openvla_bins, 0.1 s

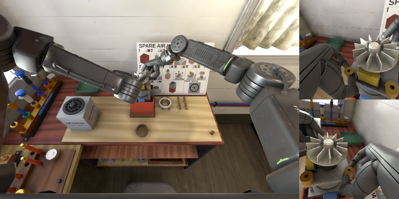R -6 -98 610, -26 85 46, -84 -44 33, 8, tips 15 24 91, 15 53 93, 5 37 54, -8 35 47, -19 34 44. L -72 -45 572, 31 26 92, 75 52 -40, 8, tips 14 -25 91, 15 -53 92, 5 -38 53, -8 -35 48, -19 -34 43. Base. Head 0 53. Camera 1432, 0 -60 -80

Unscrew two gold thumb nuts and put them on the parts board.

128 128 129 128 143 147 41 128 127 127 127 131 127 128 128 130 127 128 131 128 128 128 128 128 128 128 142 146 43 128 130 128 127 125 127 128 129 131 128 128 129 129 128 130 128 128 128 128 128
